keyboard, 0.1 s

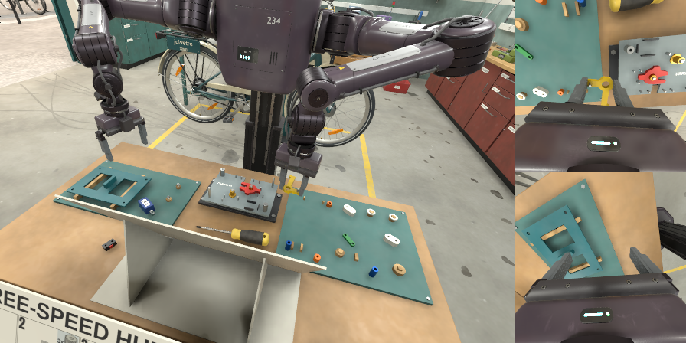R -372 453 661, 0 100 1, 55 -1 83, 110. L 135 456 524, 0 100 0, -91 0 41, 47. Base. Camera 548, 5 61 79, 100 -8 0

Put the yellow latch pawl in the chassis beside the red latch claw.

L> a16 w1 e8 x11
